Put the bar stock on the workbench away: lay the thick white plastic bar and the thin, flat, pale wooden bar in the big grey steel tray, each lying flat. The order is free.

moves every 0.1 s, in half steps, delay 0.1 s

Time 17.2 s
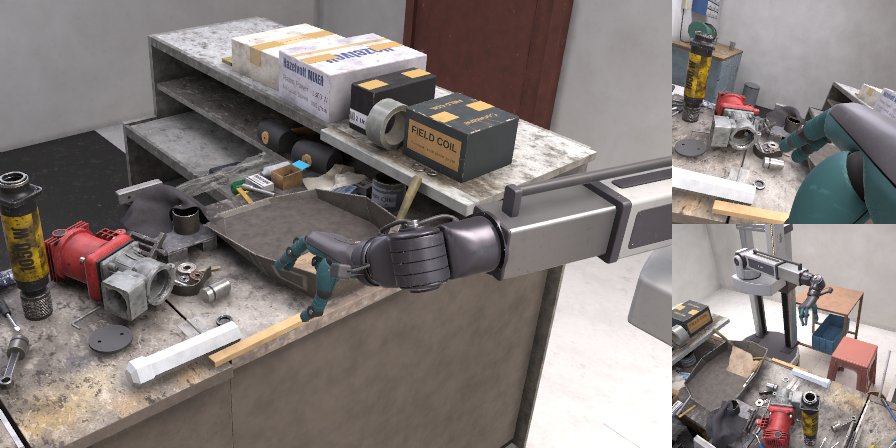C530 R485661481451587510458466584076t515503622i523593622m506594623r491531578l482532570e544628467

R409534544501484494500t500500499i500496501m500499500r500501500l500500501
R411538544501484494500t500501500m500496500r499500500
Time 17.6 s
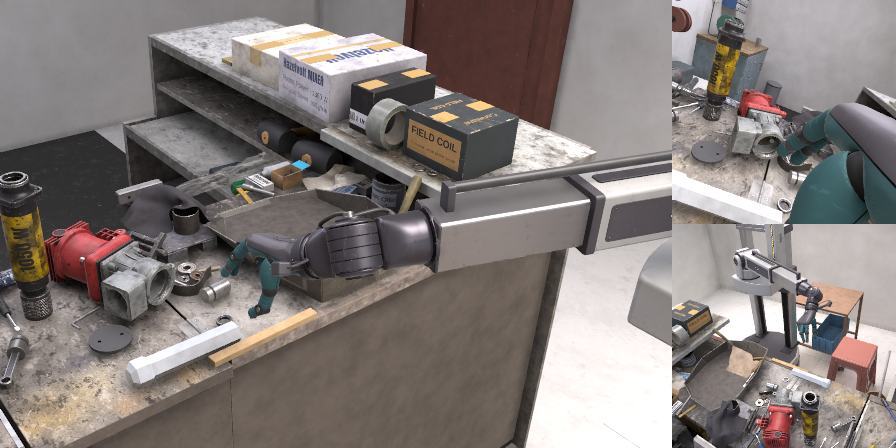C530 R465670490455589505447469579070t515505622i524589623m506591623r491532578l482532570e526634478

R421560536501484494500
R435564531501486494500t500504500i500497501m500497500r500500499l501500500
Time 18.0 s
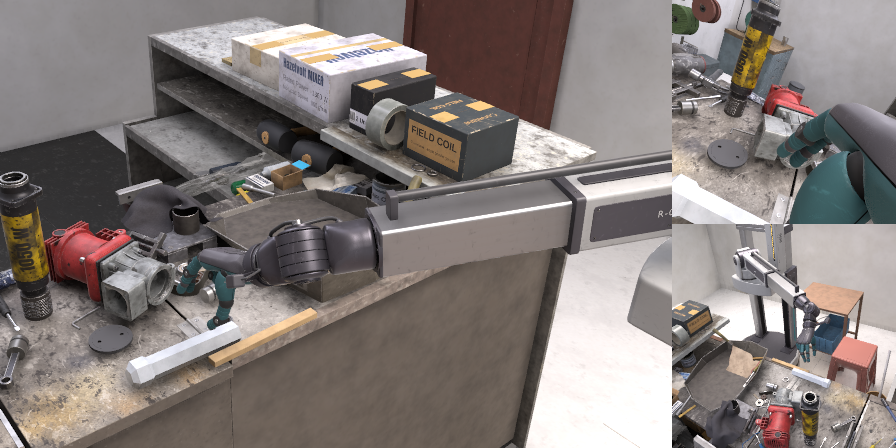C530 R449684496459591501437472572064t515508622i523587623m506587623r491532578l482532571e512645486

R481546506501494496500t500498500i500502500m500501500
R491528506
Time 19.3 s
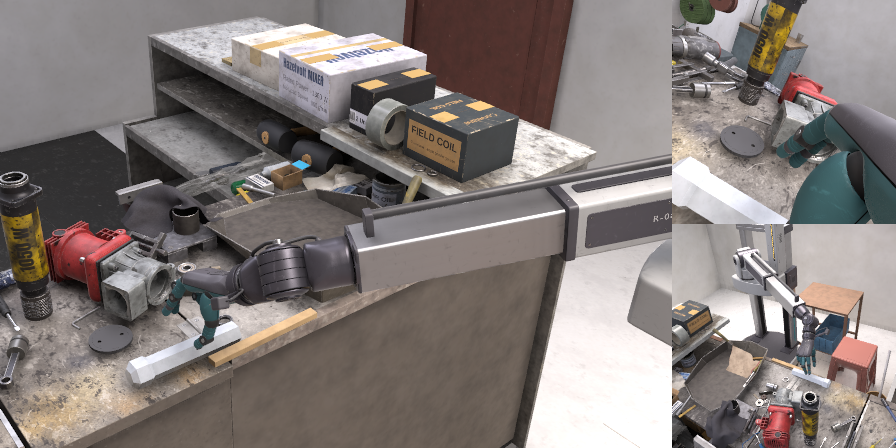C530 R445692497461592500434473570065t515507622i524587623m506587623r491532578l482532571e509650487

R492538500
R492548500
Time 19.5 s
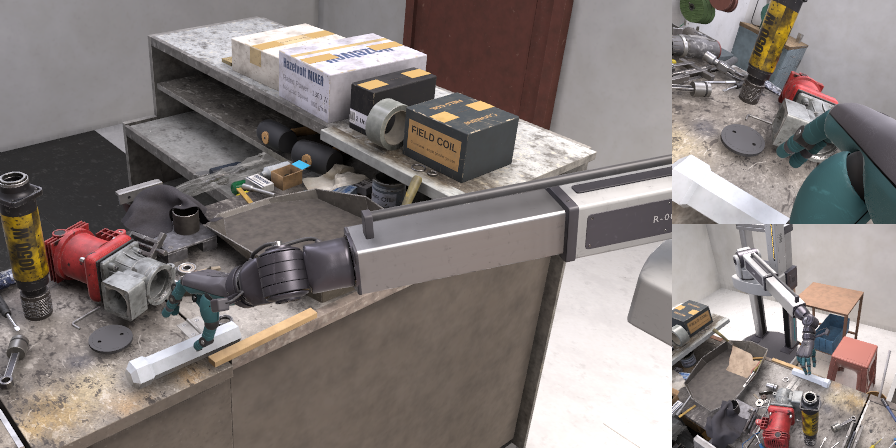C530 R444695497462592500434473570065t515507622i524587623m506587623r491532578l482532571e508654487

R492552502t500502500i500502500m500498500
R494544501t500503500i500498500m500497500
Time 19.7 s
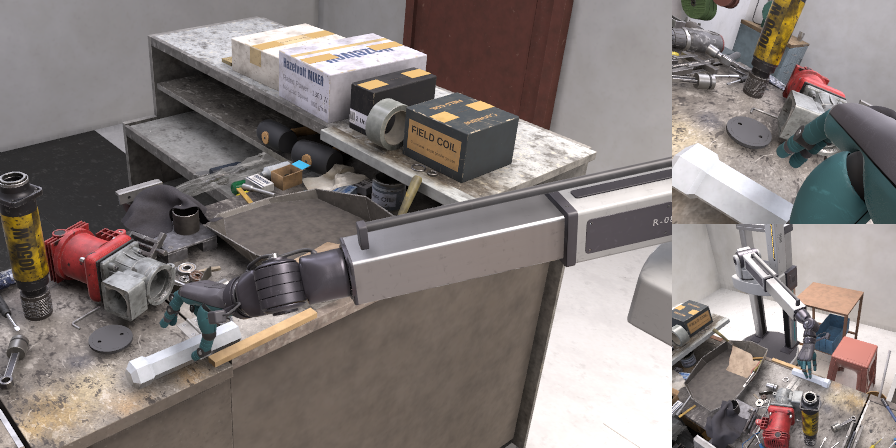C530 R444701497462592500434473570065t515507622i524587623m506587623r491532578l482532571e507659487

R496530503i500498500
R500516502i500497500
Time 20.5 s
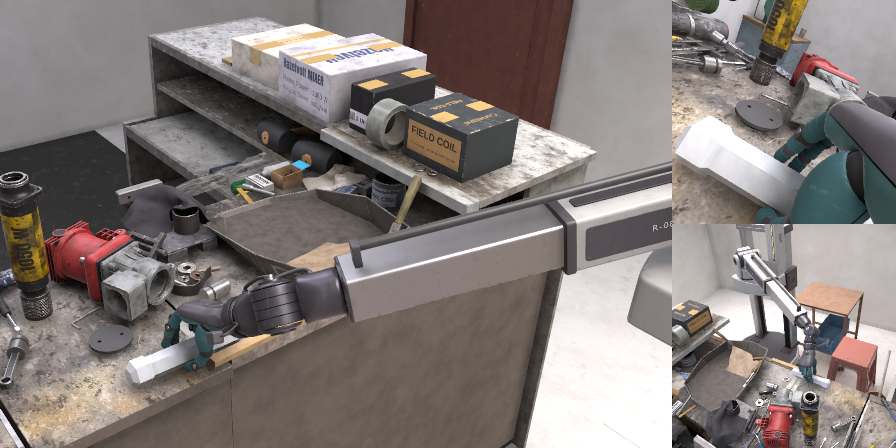C530 R443707496462592500434473570035t516526620i523577623m506576621r492531575l483531566e507663487

Rt501515496i500490499m500488498r500499496l501499496
Rt501518495i500487498m499484497r500499496l501499496
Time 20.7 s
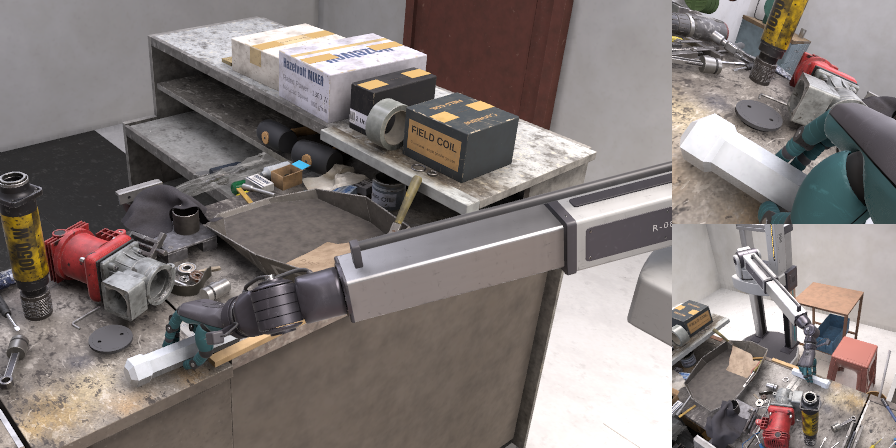C530 R443707496461592500434473570034t516527620i523576623m506575622r492530572l483531564e507663487

Rt501520494i499487498r500499496l500499496
Rt501522493m499484496r500499496
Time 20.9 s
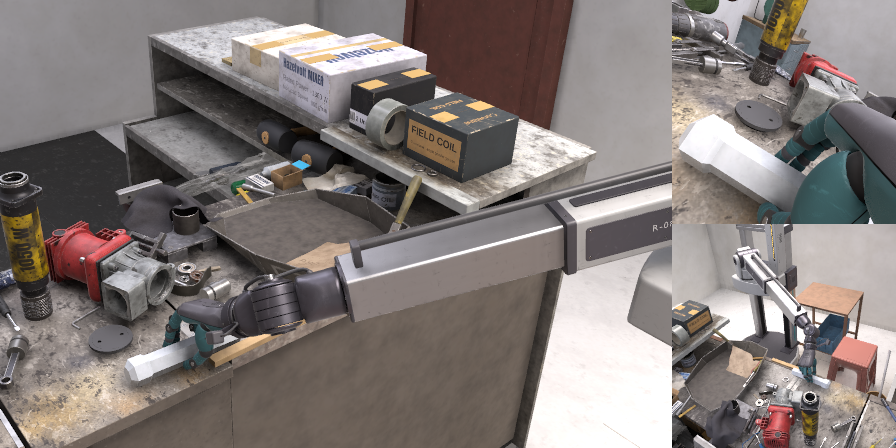C530 R443707496461592500434472570034t516526621i524575623m506574622r492529570l484530561e507663487

Rm500485496r500499496
R501488504t502523492r500500496l501501498
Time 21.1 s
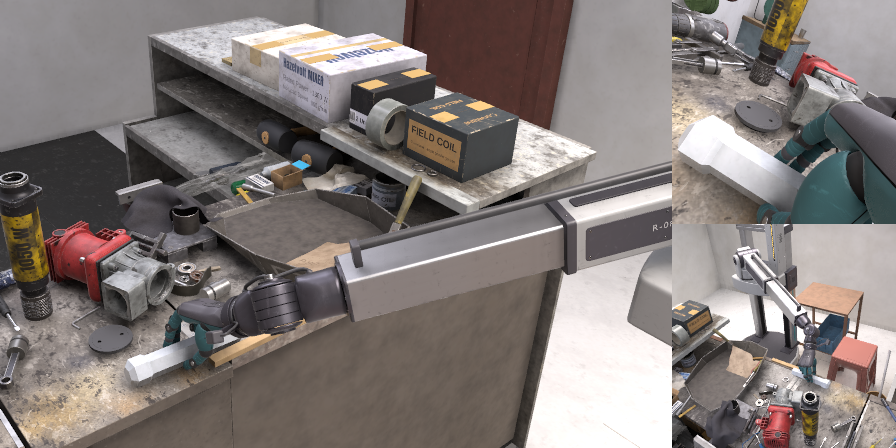C530 R443707496461592500434472570033t516526621i523574623m506573623r492529568l483530559e507663487

R501468504
R504440509
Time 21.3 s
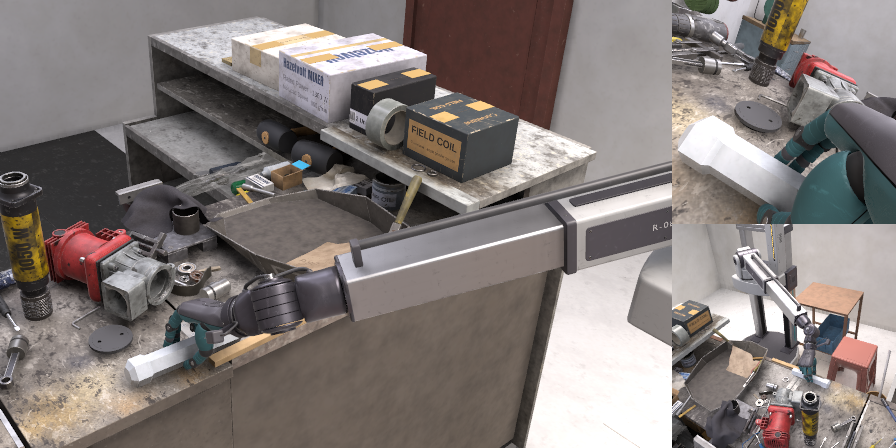C530 R443705497462592500434473570033t516526621i523574623m506573623r492529566l483530558e507660487

R509416517r500500497l500501500
R514408530498502500500
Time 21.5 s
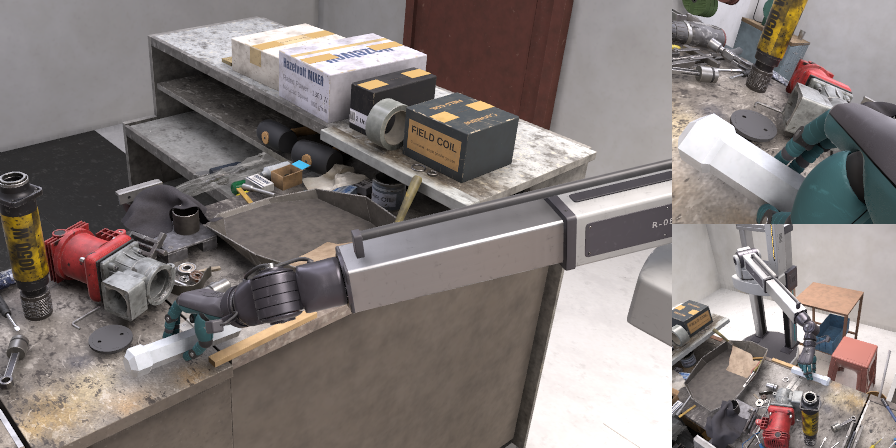C530 R443698498462592500434473570033t516525621i523574623m506573623r492529566l484531557e508652488

R522412549
R531424565500504500500
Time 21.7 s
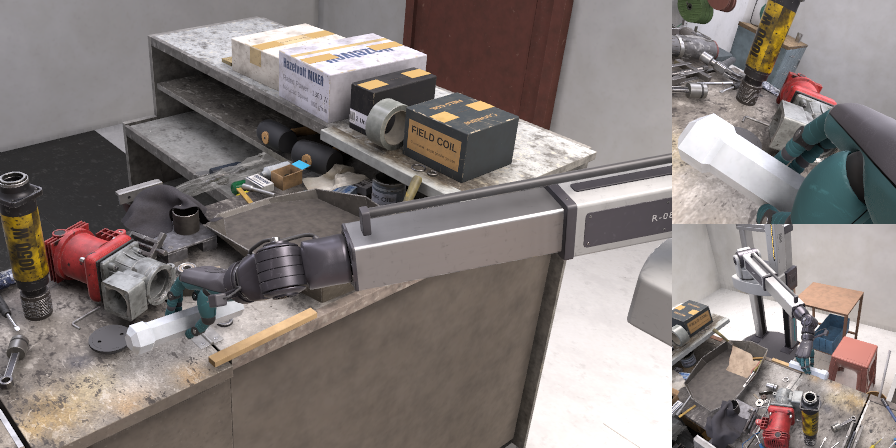C530 R445688501461592499434473571033t516525621i523574623m506573623r492529565l483531557e510644492

R538442580500506500500
R542462590500506500500
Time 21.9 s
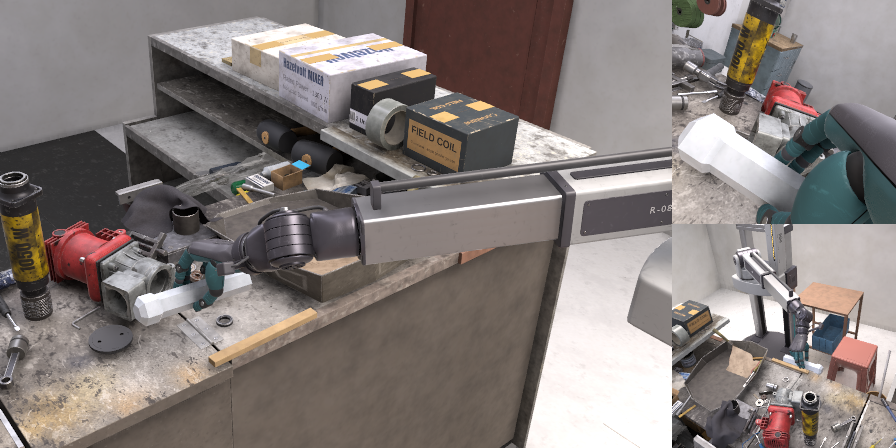C530 R449680509461592500436473572033t516525621i523574623m506573623r492529564l483531557e514638499

R543478596502506500500
R543486598502506500500
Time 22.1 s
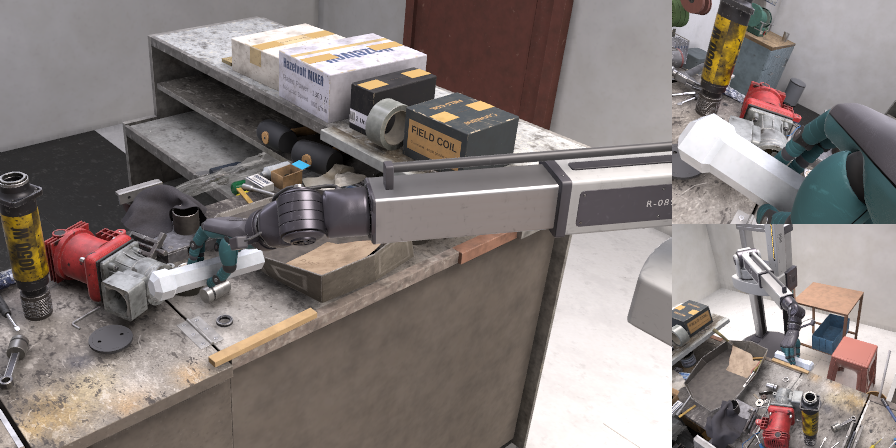C530 R453677519462592501437473573033t516525621i523574623m506573623r492529564l483531557e519636507

R546490599500506500500
R546494599500508500500
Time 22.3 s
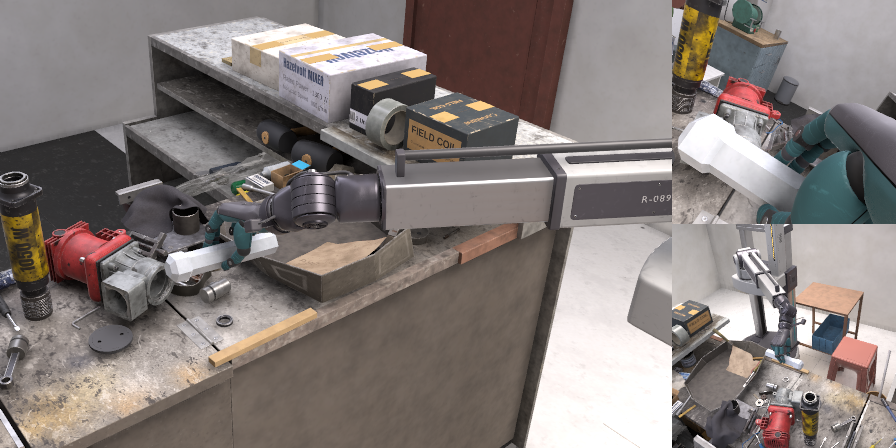C530 R458676530462592502439473574033t516525621i523574623m506573623r492529564l483531557e523635516

R545496597500508500500
R545496597502506498500
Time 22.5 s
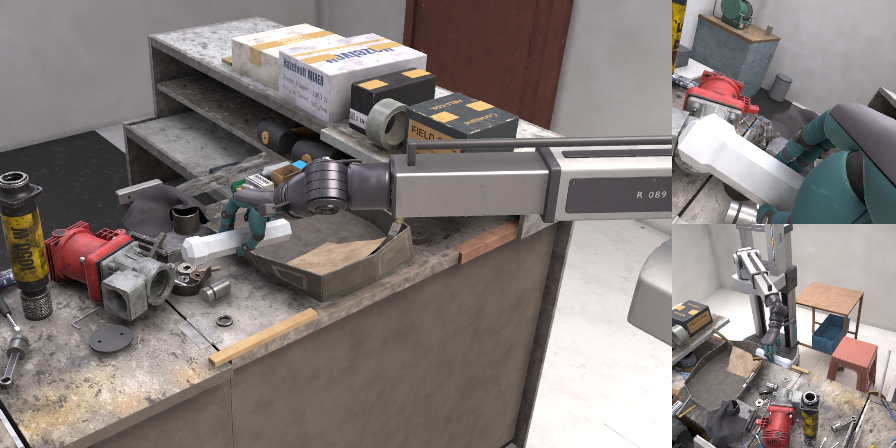C530 R463675541462592503441473576033t516525621i523574623m506573623r492529564l483531557e528635524

R546496599502508498500
R544498600500508500500
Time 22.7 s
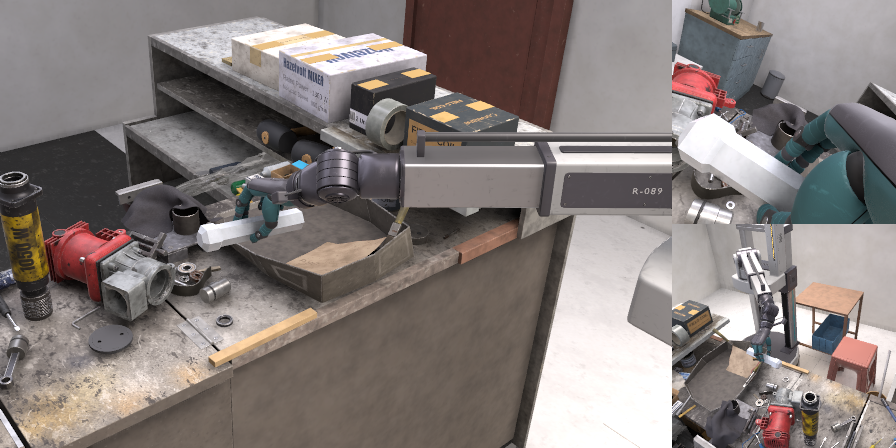C530 R468675552462593504442473577033t516525621i523574623m506573623r492529564l483531557e532635532

R544500600500506500500
R542502600500506500500
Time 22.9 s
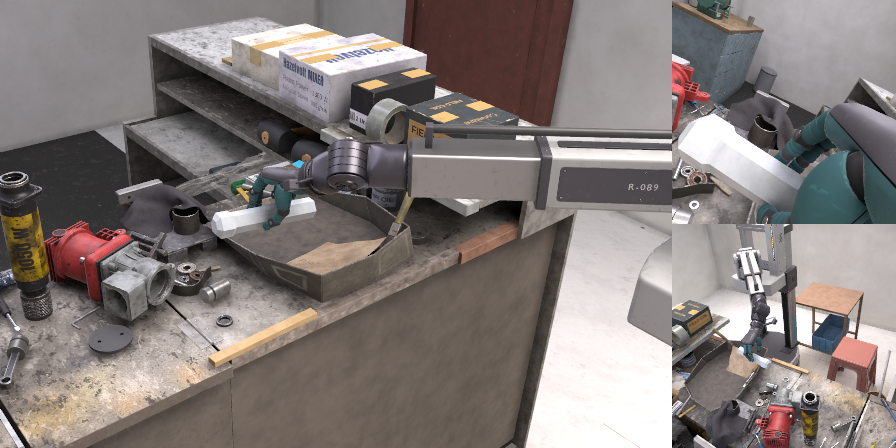C530 R473675562462593505444473579033t516525621i523574623m506573623r492529564l483531557e536635541

R542502600500506500500
R542504600502506500500
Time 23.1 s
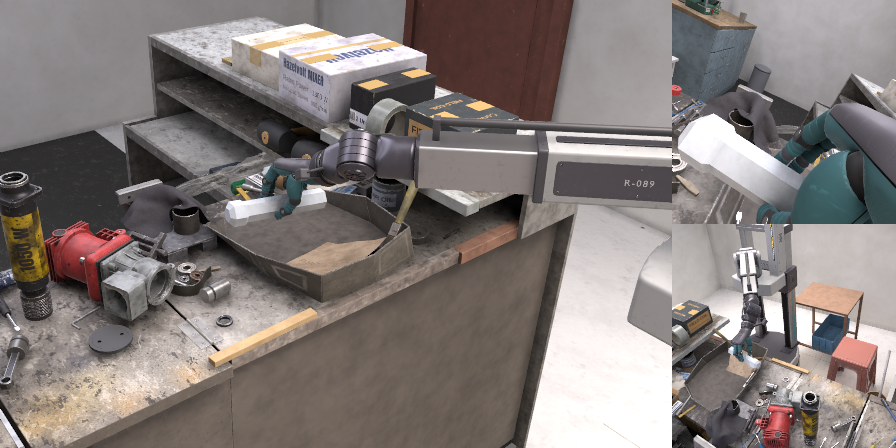C530 R477676574462593505446474580033t516525621i523574623m506573623r492529564l483531557e540635550

R542508600502506500500
R539518596502506500500i500490499m499485495
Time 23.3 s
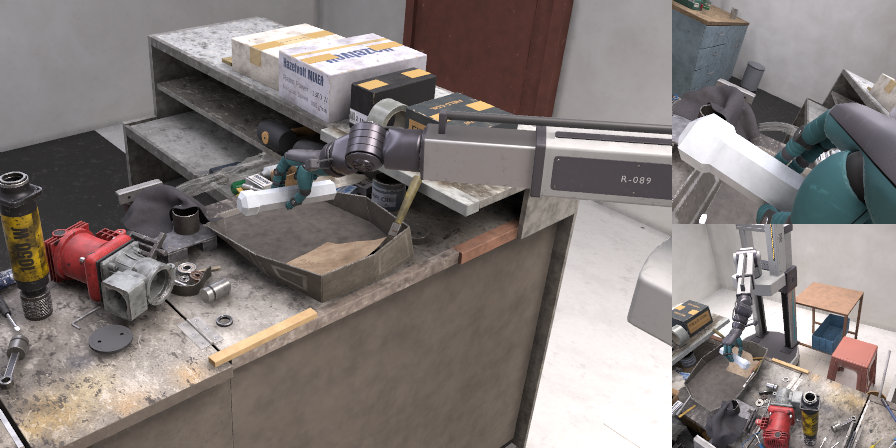C530 R482676585463593507448473581033t516525621i523574623m506573623r492529564l483531557e543636558

R538532592
R534544579500504500500
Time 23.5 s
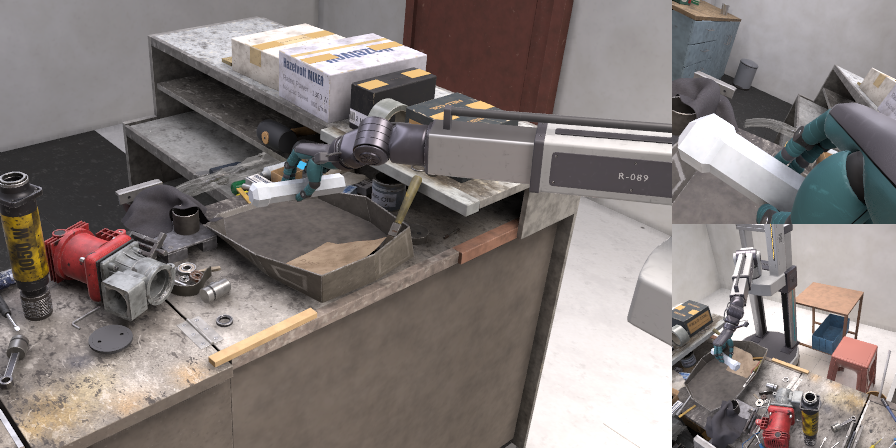C530 R486679595463593507449473582033t516525621i523574623m506573623r492529564l483531557e546639566

R527554556
R519556533
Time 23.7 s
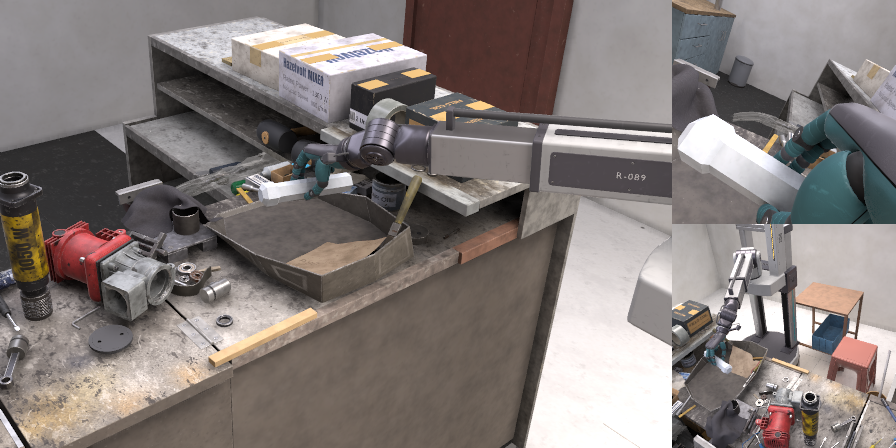C530 R489685603463593508450473582033t516525621i524574623m506573623r492529564l483531557e549645571

R511546514
R507530505
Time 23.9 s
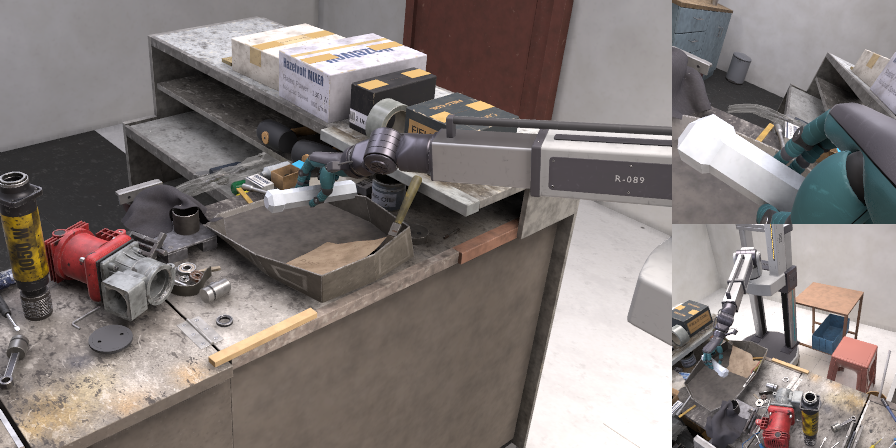C530 R491691606463593508450473582033t516525621i524574623m506573623r492529564l483531557e550649573

hold
hold
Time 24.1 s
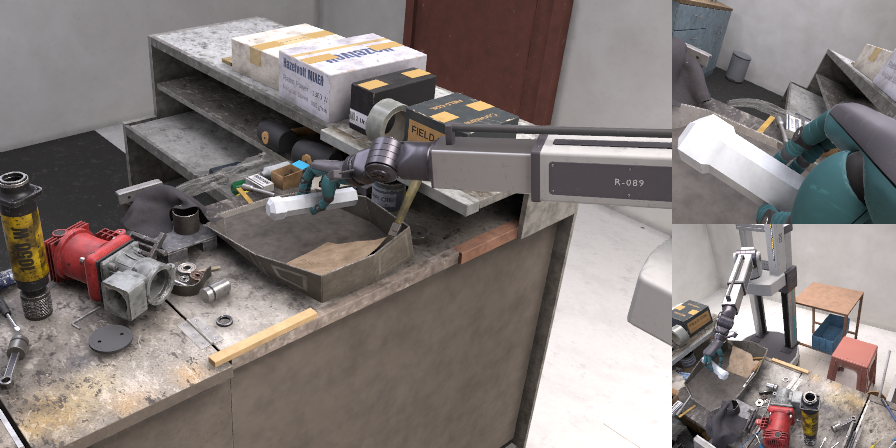C530 R491694606463593508450473582033t516525621i524574623m506573623r492529564l483531557e550651573

R500496502
hold
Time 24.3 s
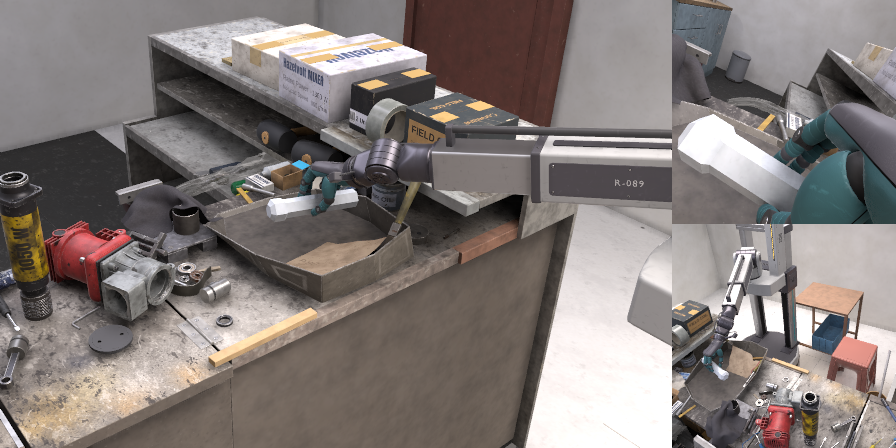C530 R491694606463593508450473582033t516525621i524574623m506573623r492529564l483531557e550651573

R502508502502500500500
R506524499504498499500
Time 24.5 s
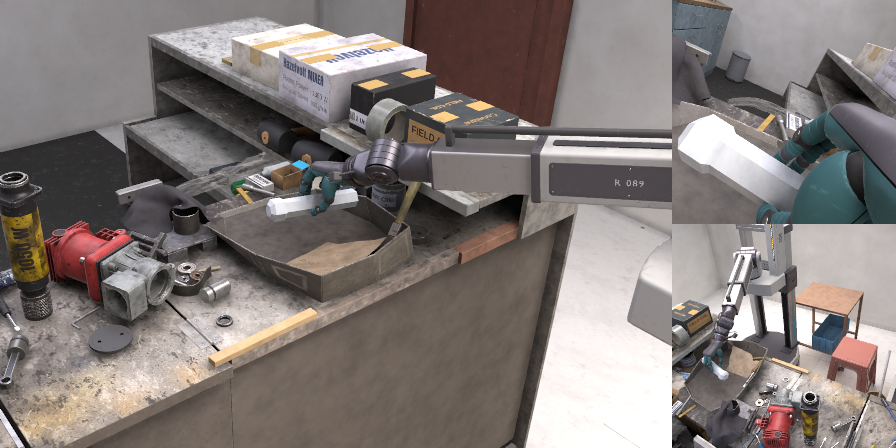C530 R491695606463593509450473582033t516525621i524574623m506573623r492529564l483531557e550652573

R506536497504498499500
R506540499504498499500
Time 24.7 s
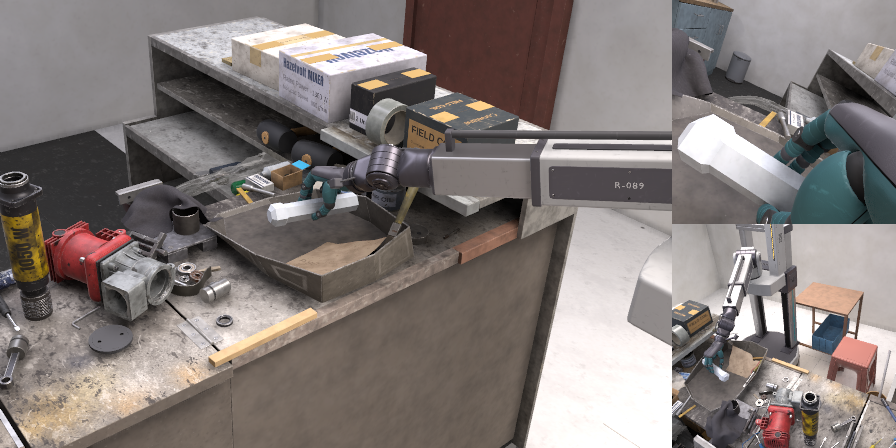C530 R492699605463593510449471581033t516525621i524574623m506573623r492529564l483531557e550656572

R504534499
R504526499502498500500
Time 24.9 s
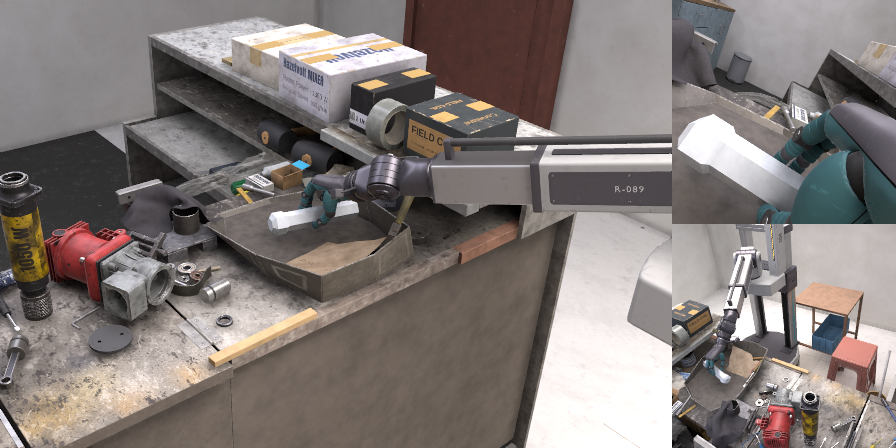C530 R492703605463592511449471581033t516525621i524574623m506573623r492529564l483531557e551659572

R502514502
R502504502
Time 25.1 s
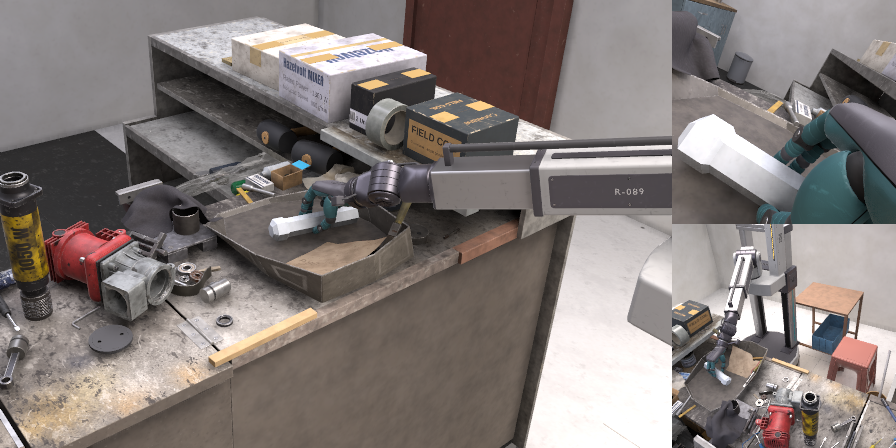C530 R492705605463592511448470580033t516525621i524574623m506573623r492529564l483531557e551661572

R502500502
hold
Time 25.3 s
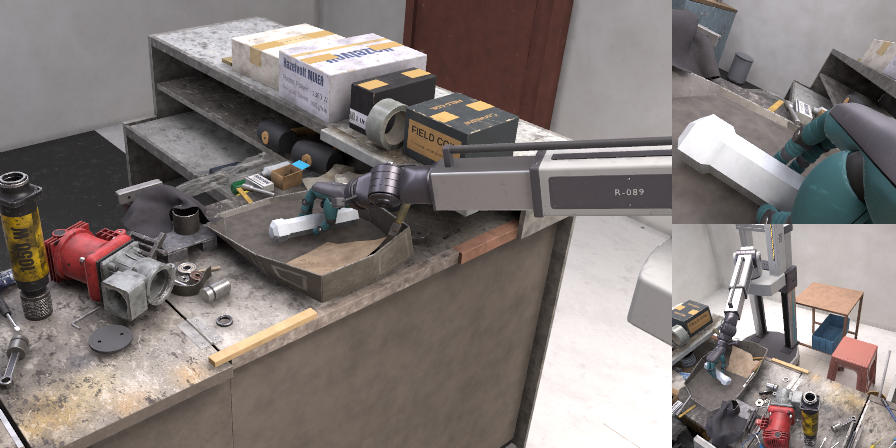C530 R493706605463592511448470580033t516525621i524574623m506573623r492529564l483531557e551661572

hold
R500500502t501512496i499495499m500492497r500500499
Rt500499500i500499500m500499500r500499500l501500500
Ri500501500m500501500r499500500l500500499
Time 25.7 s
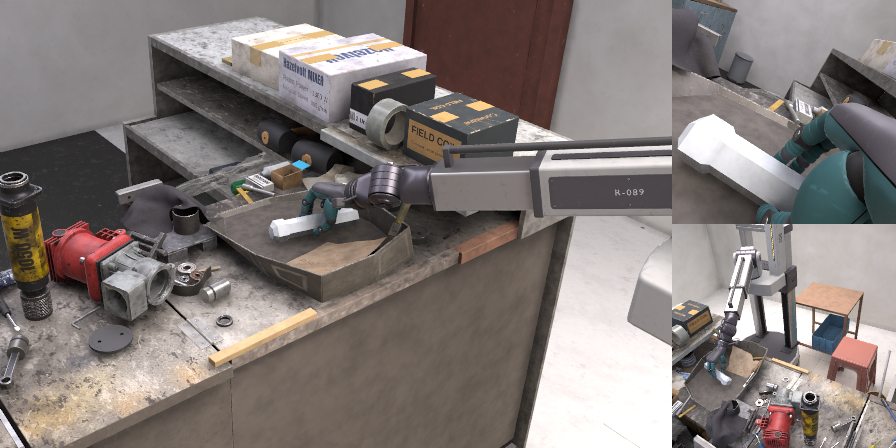C530 R492706605463592511448470580034t516525621i523574623m506573623r492529564l483531557e551662572

Rr500500499l499500500
Rt500501500i500502500m500502500r500501500l500500501
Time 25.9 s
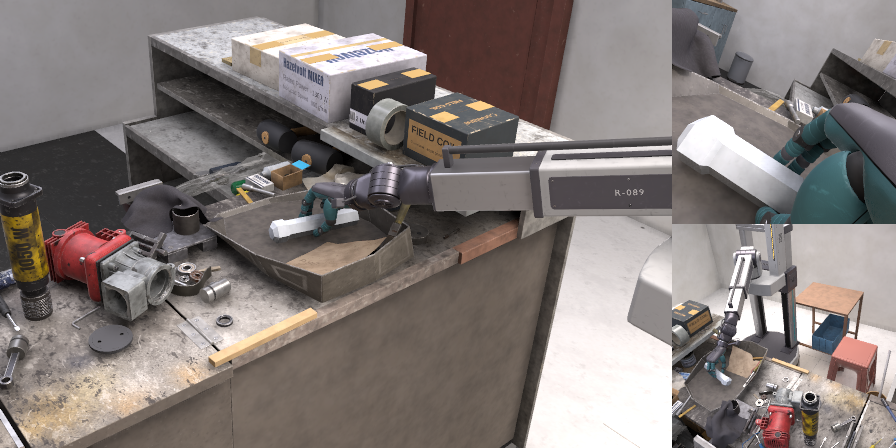C530 R492706605463592511448470580037t516522622i524575623m506574623r492528565l483531556e551661572

Rt500500499i500502500l500500501
Rt500496500i500505500m500505500r500500501l501500501
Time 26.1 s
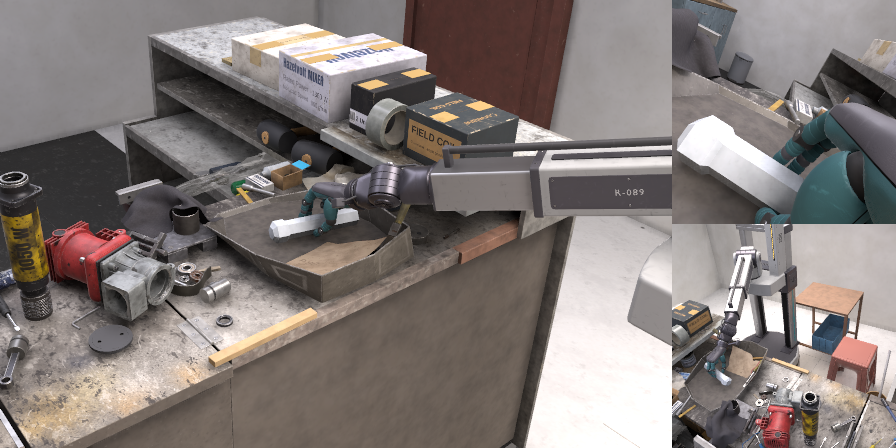C530 R493706605463592511448470580038t516522622i524576623m506575623r492529565l483531557e551661572

Rt500491500i500507500m500508500r499501506l500500506
Rt500490500i500505500m500506500r499501507l500500509
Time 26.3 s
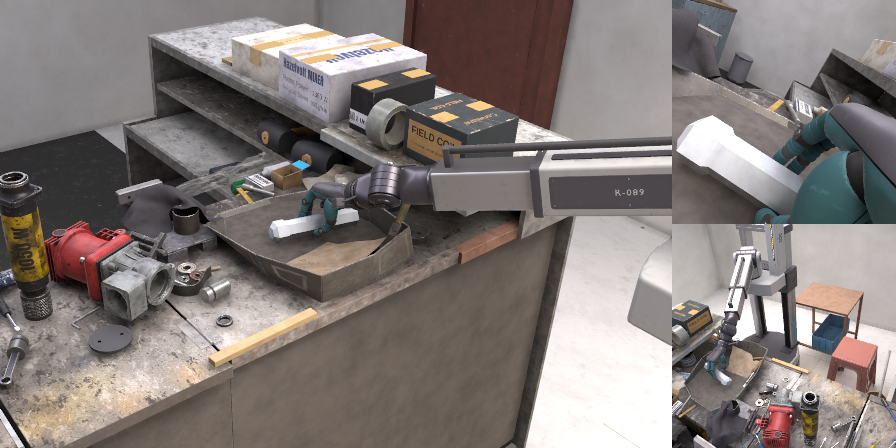C530 R493706605463592511448470580043t516520622i524578623m506577623r492529565l483531557e551661572

Rt499494500r499501505l500501510
Rr500501503l500501505
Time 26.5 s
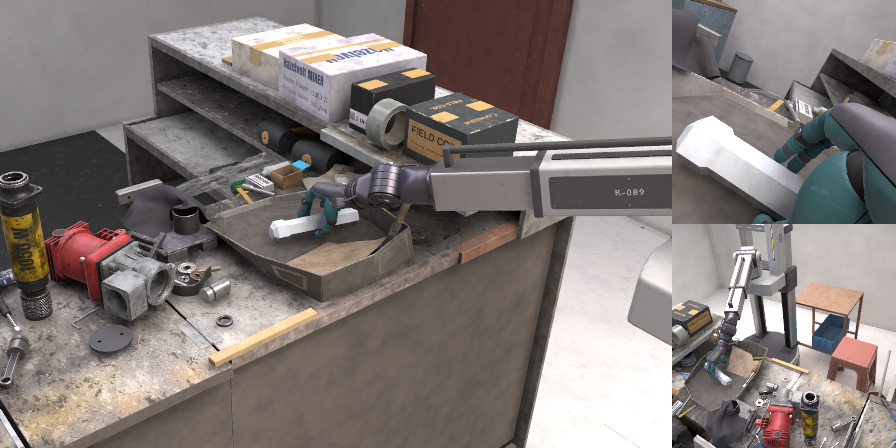C530 R493706605463592511448470580053t516514622i524582623m506582623r492530571l483531563e551661572

Rr500501503l500501504
Rr500501503
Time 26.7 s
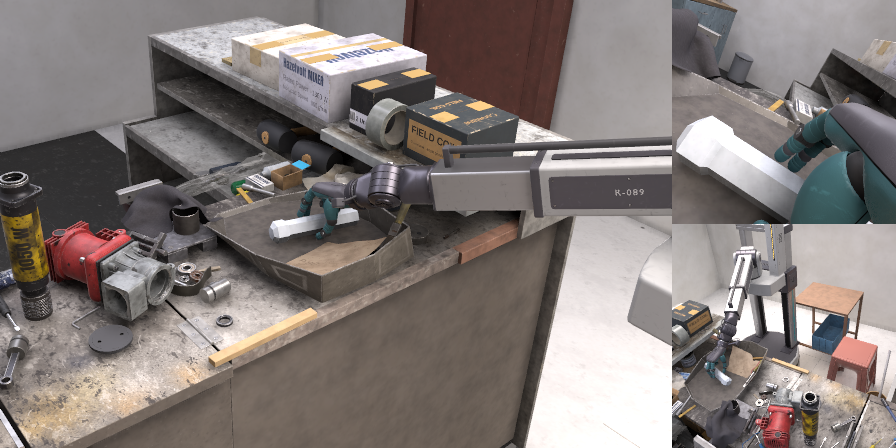C530 R493706605463592511448470580054t515513622i524582623m506582623r492531575l482532567e551661572

Rr500501503
Rr500500502l500501502
Rr500500502l500501502
hold
R504486499t500498501i500502500m500502500l500500502
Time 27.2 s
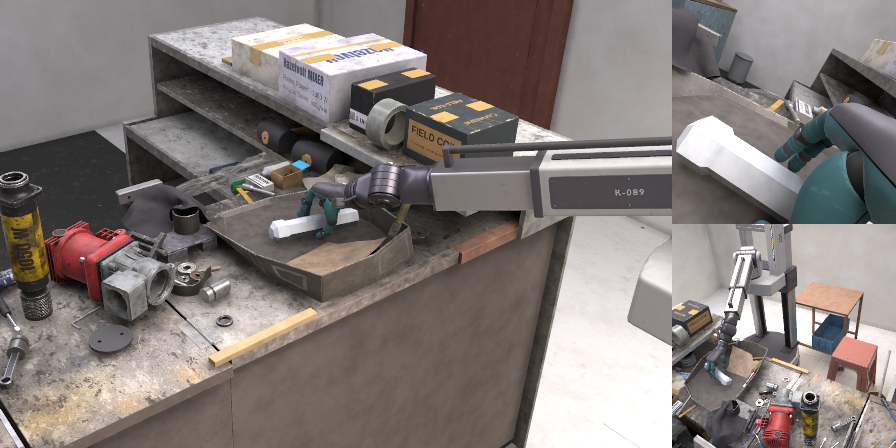C530 R493706605463592511448470580054t515513622i524582623m506582623r492531578l482533569e551661572

R507462497
R508438488t500499500
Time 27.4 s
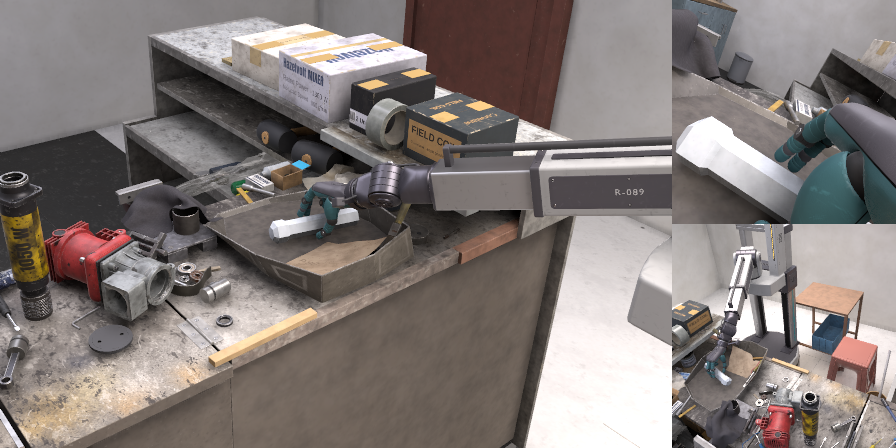C530 R493703605463592511448470580056t515512622i524583623m506583623r492531578l482533570e552658571

R507420472
R503418453502498500500t500502500i500499500m500499500
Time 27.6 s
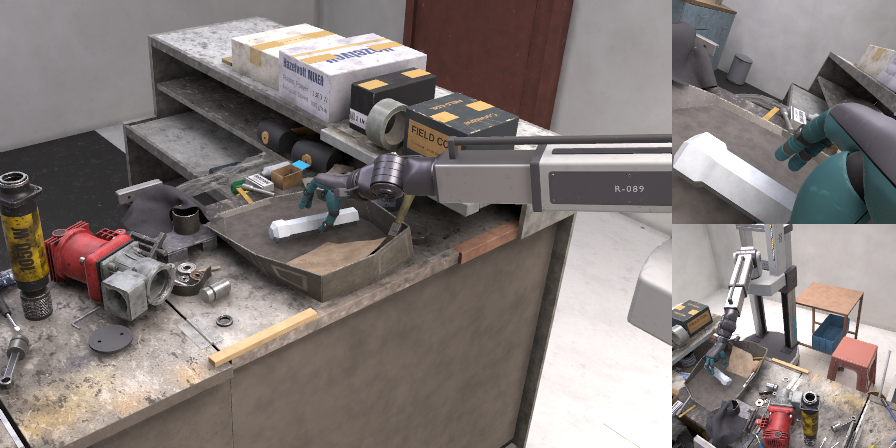C530 R494696603463592511448470580057t515512622i524584623m506584623r492531578l482532570e553651568

R495426430t500504500i500501500m500498500r500500499
R487444413502498500500t501511499i500497500m500494499r500499497l501499498
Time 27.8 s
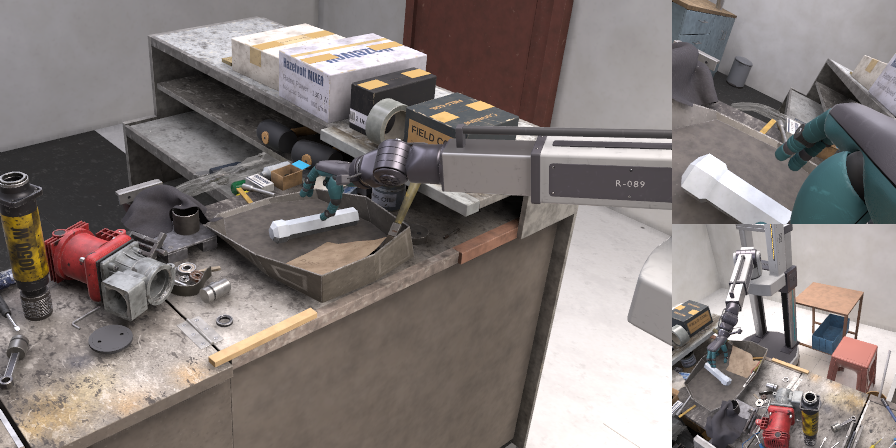C530 R494687596463592512448469579056t515512622i524583623m506583623r492531578l482532570e553644562

R481462404502496500500t500502500i500499500m500498500r500500499l500500501
R477478401500496498500t500501500i500498500m500497500
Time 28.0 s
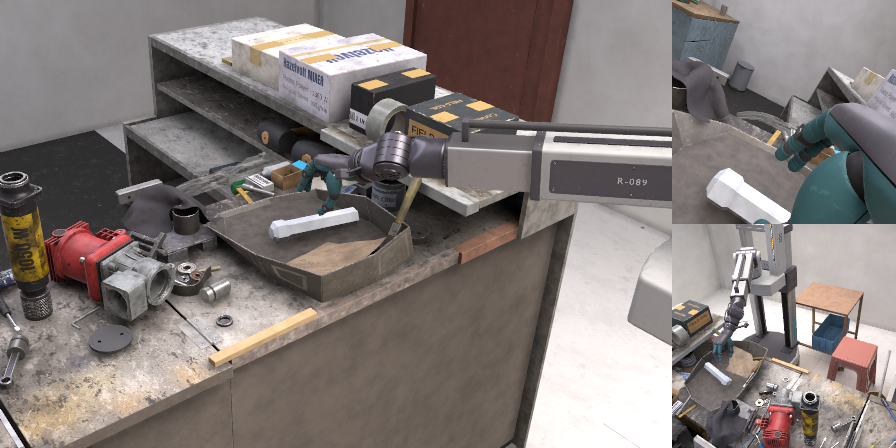C530 R492681586463592512447469579049t515518622i524583623m506580623r492531577l482532569e552640552

R476488397497496496500i500498499
R476496397497494494500t500501500i500498500m500497500
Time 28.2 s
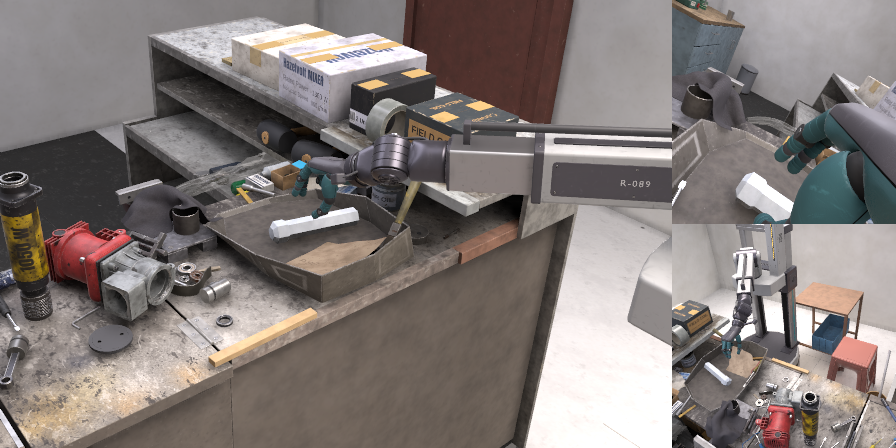C530 R490679574464593512446469578049t515517622i524582623m506580623r492531578l482532570e550638543

R476498397495494495500t500501500i500497500
R474502397493494493500t500502500i500495500m500497500
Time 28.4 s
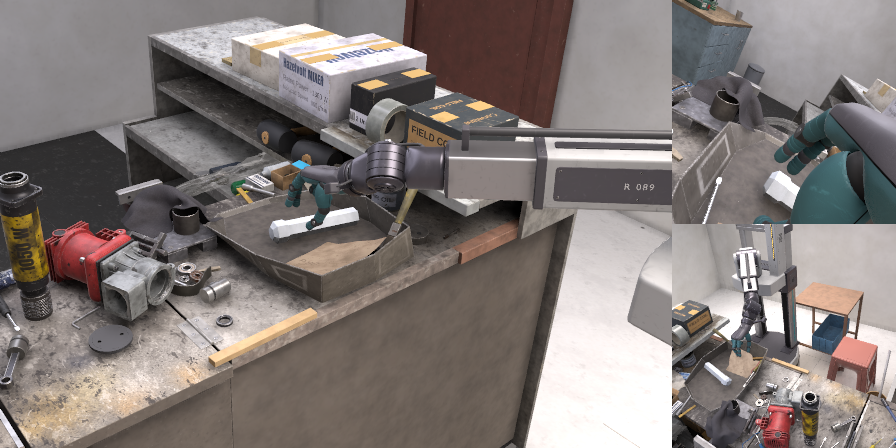C530 R487679562466593510443471577047t515517622i524580623m506578623r492531578l482532570e547637534

R474504397490494492500t500504499i500496500m500497499l501500499
R476508399490494490500t500499500i501500500m500499500l501500500
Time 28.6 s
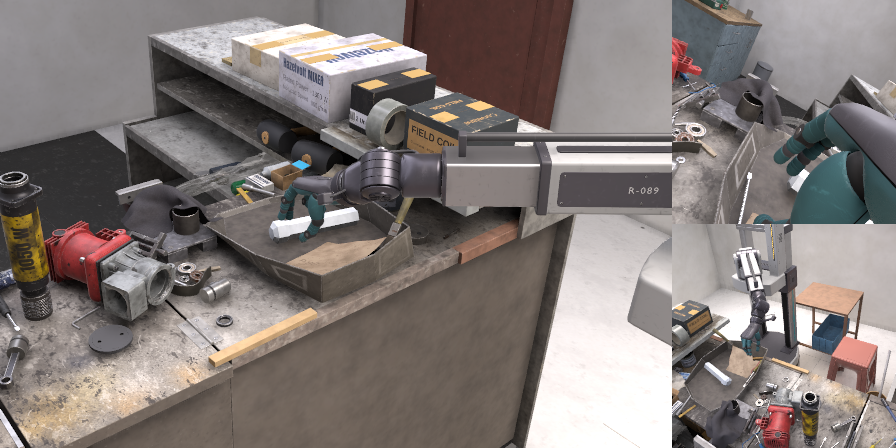C530 R484679550468595507441474577044t515518622i524577623m506577623r492531578l482532570e544636526

R478514398488494488500t500501500i500498500m500498500
R477524403485494487500t500503500i500497500
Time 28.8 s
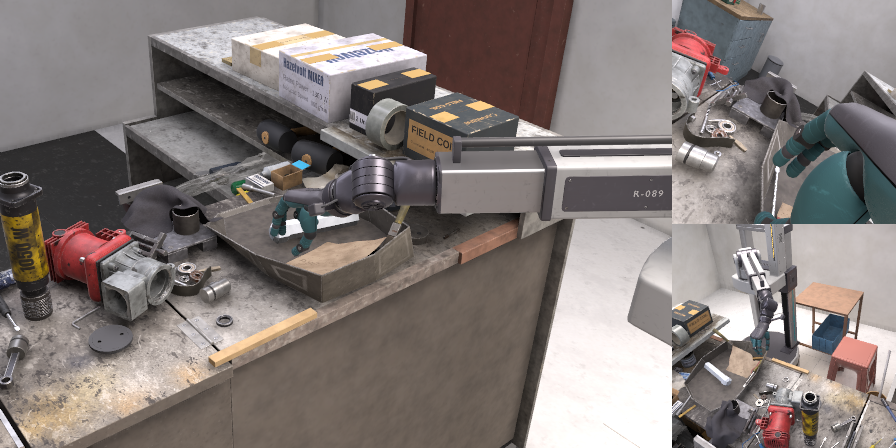C530 R482680539472596503439480576042t515519622i524577623m506575622r492531578l482532570e540636518

R476536407487494486500t501514497i499492499m500493498r500499497l501500498
R479550423488494490500t500501500i500498500m500499500r499500500l500500501
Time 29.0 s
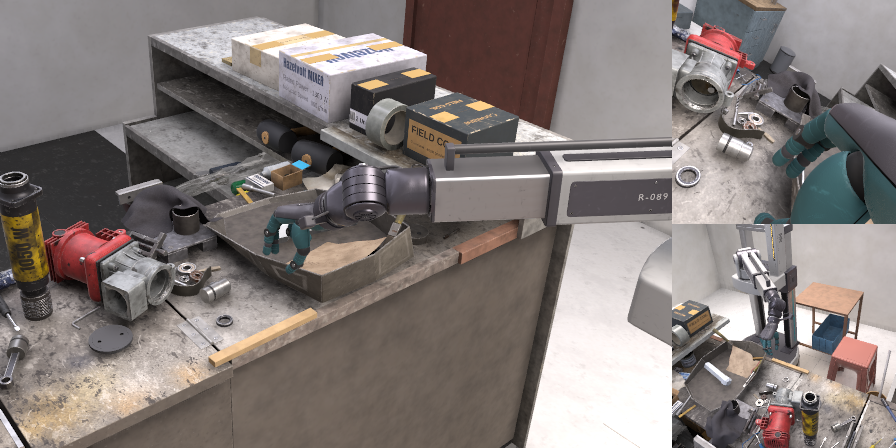C530 R480683527477597498436487576039t515521622i524575623m506574623r492531578l482532570e536637511

R483560444490496492500
R490558467493498495500m500503501r500500501
